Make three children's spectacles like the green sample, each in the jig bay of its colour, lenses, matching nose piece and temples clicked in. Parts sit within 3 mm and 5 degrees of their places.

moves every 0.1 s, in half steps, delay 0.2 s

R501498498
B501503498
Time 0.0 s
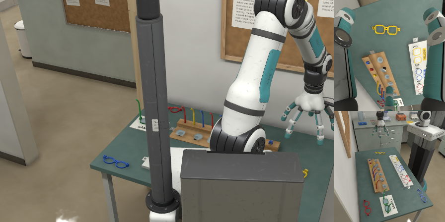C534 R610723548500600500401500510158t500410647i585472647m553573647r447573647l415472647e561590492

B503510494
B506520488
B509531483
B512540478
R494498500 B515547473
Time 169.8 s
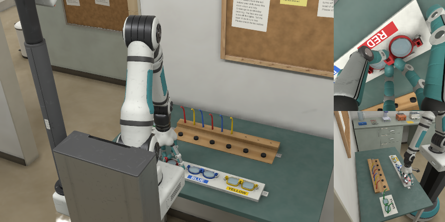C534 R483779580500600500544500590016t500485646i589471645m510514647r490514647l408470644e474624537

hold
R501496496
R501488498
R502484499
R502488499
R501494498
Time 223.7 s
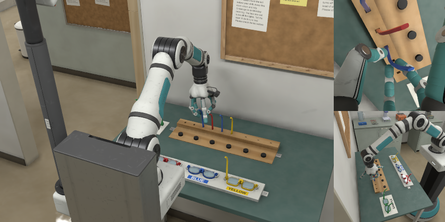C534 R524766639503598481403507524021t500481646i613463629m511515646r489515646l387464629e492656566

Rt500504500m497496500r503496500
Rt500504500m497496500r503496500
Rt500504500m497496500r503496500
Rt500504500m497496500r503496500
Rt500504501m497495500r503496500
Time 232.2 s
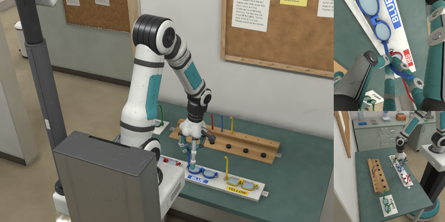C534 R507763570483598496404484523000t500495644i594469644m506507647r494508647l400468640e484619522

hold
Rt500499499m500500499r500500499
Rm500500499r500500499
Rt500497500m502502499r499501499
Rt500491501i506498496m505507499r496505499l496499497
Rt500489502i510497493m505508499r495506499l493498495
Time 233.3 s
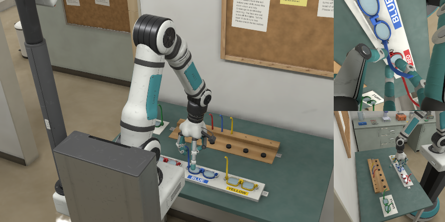C534 R507763570483598496404484523021t500482646i605466636m511515647r489515646l394466635e484620522

hold
R500498500l499500499
R502488515i502499498
R505476535
R508458556499500498500
R515444574498500493500i501500499l498499498
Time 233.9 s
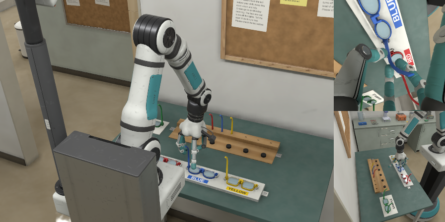C534 R507762571483599496404485523021t500481646i611464631m511515647r489515646l388464630e484620522

R528452588498500491500
R540472598498500491500
R549484602496500493500l500500499
R552490601496500493500
R552490601498502491500
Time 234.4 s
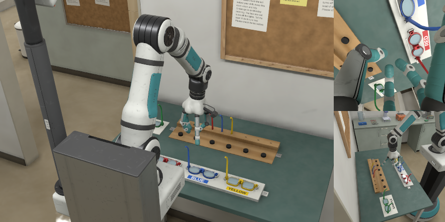C534 R513751593489599494403491524021t500482646i611464630m511515647r489515646l387463629e484622529

R550490598500502492500
R550490598500500492500l498499498
R551494596498500491500l498499498
R542516582498500491500
R531540560500500494500l496499496
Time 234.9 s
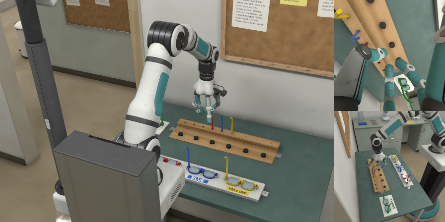C534 R528749622496600491403499524021t500482646i611464631m511515647r489515646l391465633e492635548

R516544531
R506538508
R501520496
hold
hold
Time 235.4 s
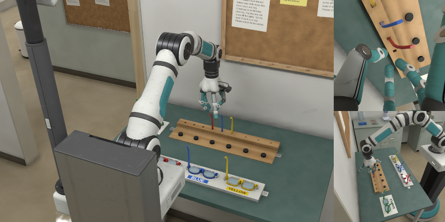C534 R535758636500599489403503525021t500482646i611464631m511515647r489515646l392465633e496650560

hold
R501520488501498498500
R502538478499498496500
R500536475
R499522479
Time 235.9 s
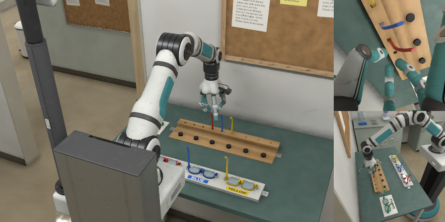C534 R535762635502599489403504524021t500482646i611464631m511515647r489515646l392465633e496650560

R502510486
hold
R501498498
Rt500501500m499499500r501499500
Rt500504500m497496500r503497500
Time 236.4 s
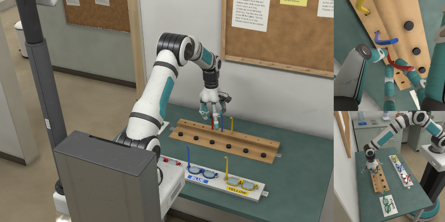C534 R535766632503599489403505524021t500482646i611464631m511515647r489515646l392465633e497650560

Rt500504500
Rt500505500m497496500r503496500
Rt500505500m496496500r503496500
Rt500505500m497496500r503496500
Rt500505500m496495500r503496500
Rt500505500m496494500r503495499
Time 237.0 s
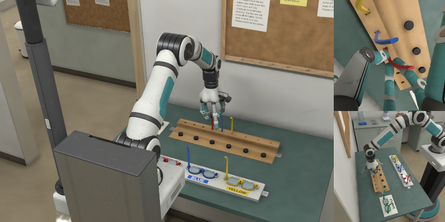C534 R535766632503599489403505524009t500488647i611464631m507510647r493510647l392465633e497650560

Rt500502500m495494501r505494501
Rm497497497
Rt500511493i500500499m491490491r507492493l497499497
Rt500521485i497501502m486483483r512485484l501500500
Rt500521485i494502505l504501503
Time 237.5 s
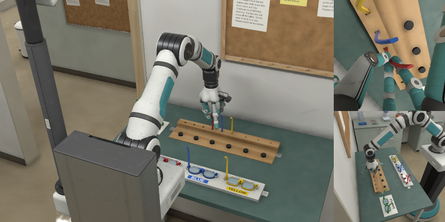C534 R535766632503599489403505524003t500490648i611464631m507507650r494507650l392465633e496649560

Rt500518488i494502505m488485488r511487488l505502504
Ri496501503l503501502
Rt500518488m489485488r512486488l501501501
Ri499500501m488484487
R501494496t500519487m488484486r512485487l499500499
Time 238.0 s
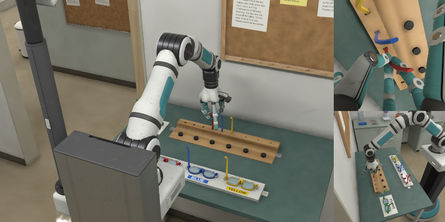C534 R535766632503599489403505524000t500493646i602467639m505506647r494506647l400468640e497650560

R499480496t500519486m487483486
R499464496t500520486
R499458496t500520485m487483485
R499462496t500521485i499500500r513484486
R499476496m486482484
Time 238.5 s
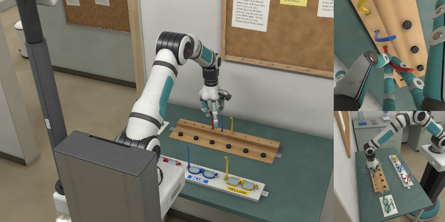C534 R535761631503599489403505524000t500493646i600467640m505506647r494507647l404469643e495646558

R501492498500498500500i498501501m486481484
R501498498t500521484i495502503m486481483r514483485
Rt500522484i494502503
R498498493t499522483m485480482r514482484
R489498472t499523483i496501502r515482484
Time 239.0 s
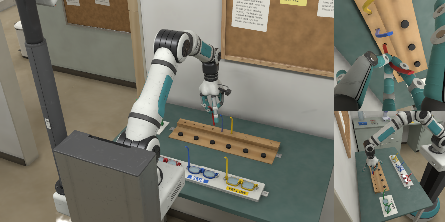C534 R535757631503599489403505523000t500494645i598468641m505506647r494507647l405469643e495645557

R477498448499500502500i496502502
R462496419498498506500
R451498396498496508500
R445498388498498508500
R441498389498498508500
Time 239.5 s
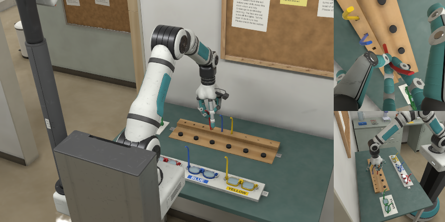C534 R529757620501599489403504522000t500494645i590471645m505506647r494507647l405469643e492638551

R435496394496496507500
R428494400496496507500
R422492406497498510500
R421494417498498508500t499523482m484479481r515483484
R441500441497498505500
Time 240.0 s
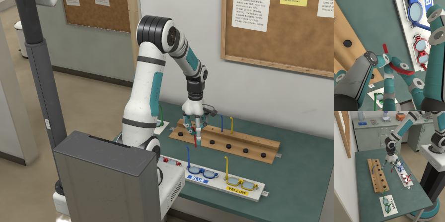C534 R509757588494599487402497519000t500494645i589471645m505506647r494507647l405469643e481622529

R464506463497498505500
R486506484
R497502495t499523483r515483485
Rt499523483
Rt499523483
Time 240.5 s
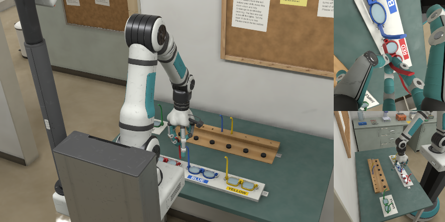C534 R498757577491598485402494518000t500494645i589471645m505506647r494507647l405469643e478619524

Rt499523483
R498502491503502505500t499523483
R496508484506504508500t498523483
R497510487t498523482
R500510492t498523482
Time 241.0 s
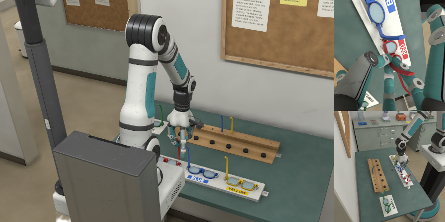C534 R497759575487598487402490519000t500494645i589471645m505507647r494507647l405469643e478619523

R501510496t498523482
R501510498t498523482
R501508498t498523482
R501508498t498523482m484479480
Rt498523482
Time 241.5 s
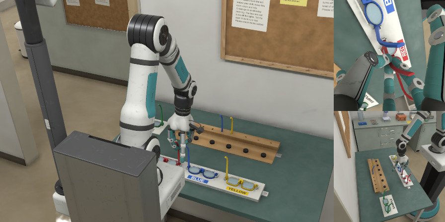C534 R497762575487598488402489519000t500494645i589471645m505507647r494507647l405469643e479620525

Rt498523482
Rt498523482
Rt498523482
R501500498t498523482
R501506496502500501500t498523482r515483485
R501512496t498523482
R501512496t498523482m483478480
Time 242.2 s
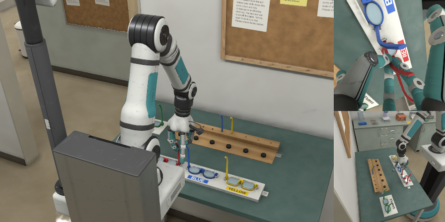C534 R497762575487598488402490519000t500494645i589471645m505507647r494507647l405469643e480620526

R501516498t498522483
Rt498522483
Rm485479482r515480482
R499504496
R499496496
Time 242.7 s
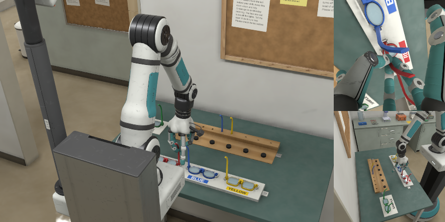C534 R497764575487598489402489519000t500495644i589471645m505507647r494508647l405469643e480620527

hold
R501498498
hold
hold
R501494498
R501492498
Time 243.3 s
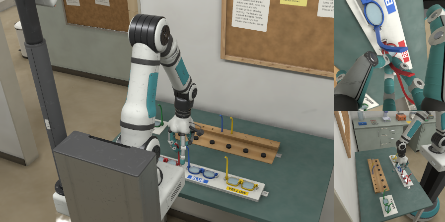C534 R497763575487598488402489519000t500495644i589471645m505507647r494507647l405469643e480620526

hold
hold
hold
R501500496
R501502496t500517488m488484487r512485487l496499498
R501502498t500506496m496494496r504495496l499499499
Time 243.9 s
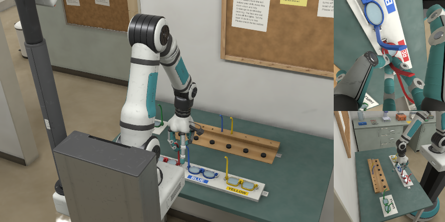C534 R497763575487598488402489519000t500495644i589471645m505507647r494507647l405469643e480620526

Rt500499500m501500500r500501500l501500500
Rl501500501
Rm500500499r500500499l503501502
Rt500500499m500500499r500500499
Rt500497500i504499498m502503499r499502499l498499499
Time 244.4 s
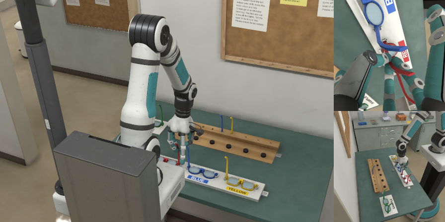C534 R497763575487598488402489519004t500492645i589471645m507508648r493509648l405469643e480620526

Rt500491500i511496494m504506499r496505499l491497494
Rt500488501i513495492m504507499r496506499l488496491
Rt500492501i513496492m503505500l492497494
Rt500497501i512496491r499502500l491497492
Rt500500501i510497492l491497492
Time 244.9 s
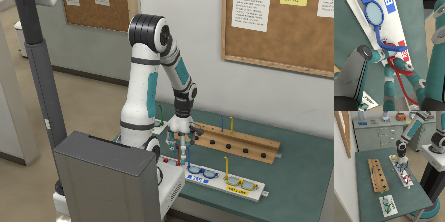C534 R497763575487598488402489519019t500483645i600468639m510514646r489514646l398467639e480620526

Rl493498494
Ri504499496
Ri502499498l496499497
hold
Rl496499497
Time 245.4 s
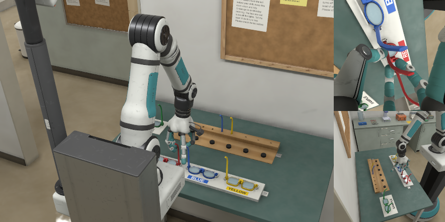C534 R497763575487598488402489519021t500482647i612464630m511515647r489515646l394465635e480620526

R502498501l496499496
R502488515l496499496
R505474535
R514454557501502498500
R525442575502504494500
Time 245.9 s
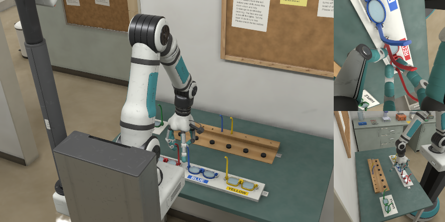C534 R497761579487598488402489519021t500482647i613463629m511515647r489515646l388464630e480620527

R549454581502504494500
R573474582500502494500
R586486579500502494500
R589490578502502492500
R587490577502502492500
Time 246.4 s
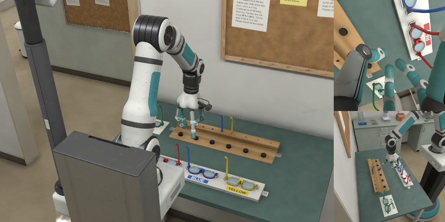C534 R513751602492599489403495522021t500482647i613463629m511515647r489515646l387464629e485625536

R587490575502502492500
R587490577502504492500
R586494575502504492500
R574516563502502492500
R557538549
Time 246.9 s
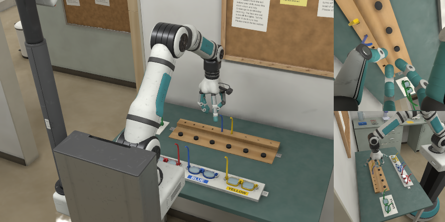C534 R535748622498599489403500524021t500482647i613463629m511515647r489515646l387464629e493636548

R530544527501500496500
R509540506
R499522498
R499506496
hold
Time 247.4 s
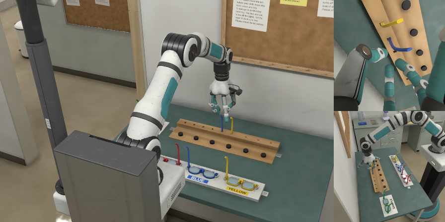C534 R545758631501599489403503525021t500482647i613463629m511515647r489515646l387464629e501649558

hold
R502518492499502502500
R504538485497504503500
R505536481497504503500
R503522482
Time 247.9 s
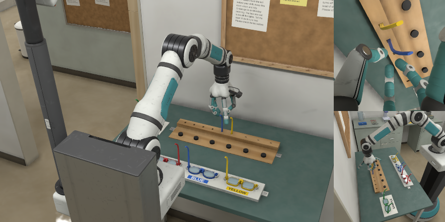C534 R545761630500599489403503526021t500482647i613463629m511515647r489515646l387464629e501650558

R499510487
hold
hold
R501498498t500502500m499499500
Rt500505500m497496500r502497501
Rt500505500
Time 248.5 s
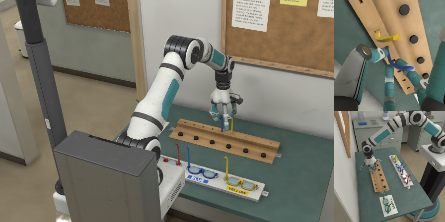C534 R546766627499599488404502527021t500482647i613463629m511515647r489515646l387464629e503652559

Rt500505500m497496500r503496500
Rt500505500m497496500r504495500
Rt500505500m497496500r504495500
Rt500505500m497495500r504495500
Rt500505500m496495500r504494501
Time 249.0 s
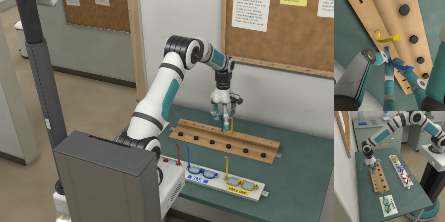C534 R546766627499599488404502527007t500490647i613463629m507510647r493510647l387464629e503652559

Rt500501499m497497499r505494501
Rt500510493i498501502m493492493r507492493l502500502
Rt500520485i494502505m489485486r512485484l505501505
Rt500522485m488485487r512485484l506502505
Rt500518487i494502505m490487489r510486487l506502505
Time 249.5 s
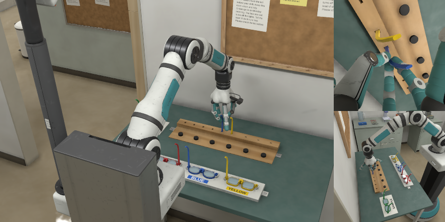C534 R546766627499599488404502527001t500492646i611464631m506507647r495507648l389464631e503652559

Rt500518488i494502505l506502505
Ri494502505m490486489r511485487l506502505
Ri494502504l506502504
Rt500518487i494502504r512484486l506502504
R501496498t500519487i493502504m489485488l504501503
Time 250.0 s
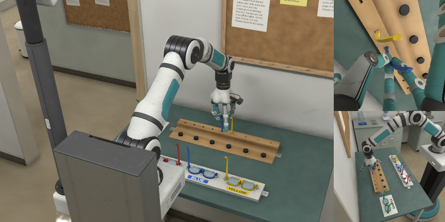C534 R546766627499599488404502527001t500493646i603467638m506507646r494507647l397467638e503652559

R501480496i493502504r512483486l506502503
R499464496t500520486i493502504m488484487r513483485l504501502
R499458496i494502503r513482485l501500501
R499462496498500501500t500521485m488483486l503501501
R501476498i497501501r513482484l502501501
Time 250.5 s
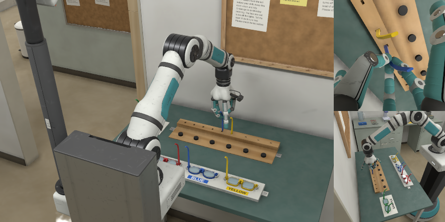C534 R546760627499599488404502527000t500493646i592470644m506507646r495507647l404469642e501649557

R501490498500500500500r514481484l497499498
Rt500522484m487482485r514481483
Rr514480483
R499500496t500523483m486482484r515480482
R489500478
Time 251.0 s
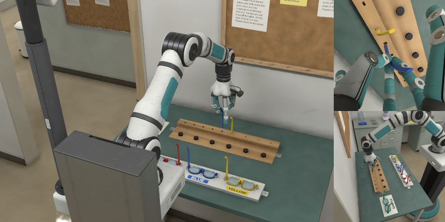C534 R546757627499599488404502527000t500494645i589471645m506507646r495507647l402468641e501648556

R479498455
R466496427499500502500
R455496407
R451496398498500501500
R454498394
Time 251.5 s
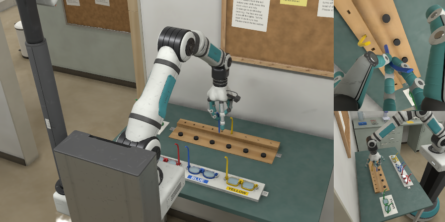C534 R538757613498599488404501527000t500494645i589471645m506507646r495507647l400468640e497637547

R463498393497500503500
R474496389
R491494386497500503500
R506494386
R515494390498500501500
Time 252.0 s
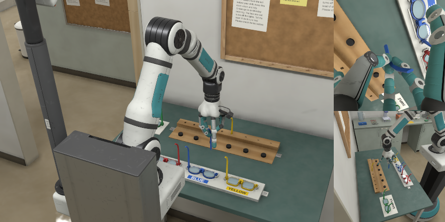C534 R529757586497599486404500527000t500494645i589471645m506506646r495507647l400468640e491626534

R519494397498500501500
R517500428498500501500t500522484r515479481
R509508459
R505506483
R502500494
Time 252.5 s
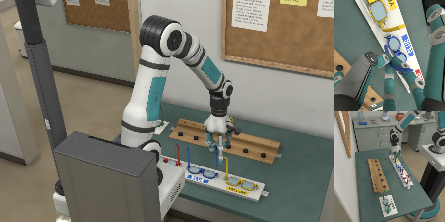C534 R533757560495599485404499527000t500494645i589471645m506506646r495507647l400467640e489620519

hold
hold
hold
R501500498
R500500500
hold
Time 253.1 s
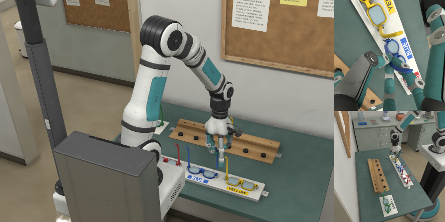C534 R534757559495599484404499527000t500494645i589471645m506506646r495507647l400467640e489620519

hold
hold
R497504489504498501500
R493508479506498502500
R494510484
R498512493
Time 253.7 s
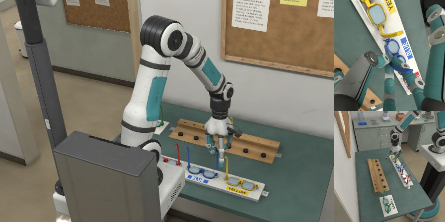C534 R533758558495599486403498526000t500494645i589471645m506506646r495507647l400467640e489620518

R501512498
R501508498
R501508498
R499508498
R501504498
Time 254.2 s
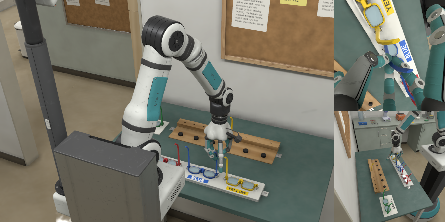C534 R533761557494599487403498526000t500494645i589471645m506506646r495507647l400467640e490620520

Rm485483484r516478480
hold
R499500498
hold
R499506498
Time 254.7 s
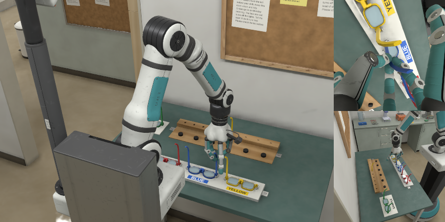C534 R533762557494599487403498526000t500494645i589471645m506506646r495507647l400467640e491621520

R501512498502502499500
R501514498
R499514496
R499514496
Rt500523482m485483484r514481483
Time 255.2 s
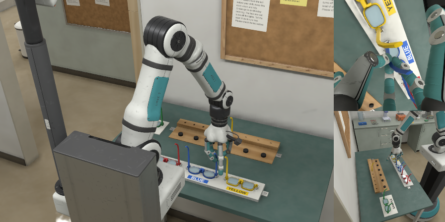C534 R533764557495599488404498527000t500494645i589471645m506506646r495507647l400467640e492621521

R499504498
R499496498
R499496498
hold
hold
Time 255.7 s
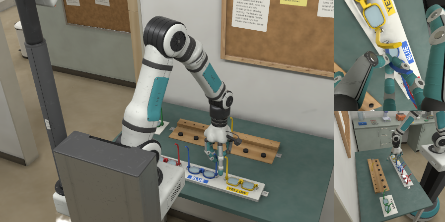C534 R533763557495599488404498527000t500494645i589471645m506506646r495508647l400467640e491621520

R501494498
R501492498
hold
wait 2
R501502498
R501504498t500517488m489486489r511484488
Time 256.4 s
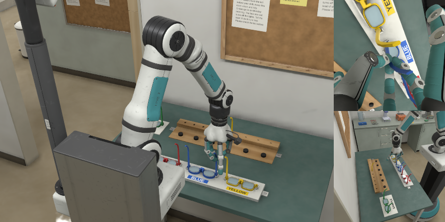C534 R533762557495599488404498527000t500494645i589471645m506506646r495508647l400467640e491621520

Rt500506496m496495496r504494496
Rt500499500m500501500r500501500
hold
Rm500500499r500500499
Rt500500499m500500499r500500499
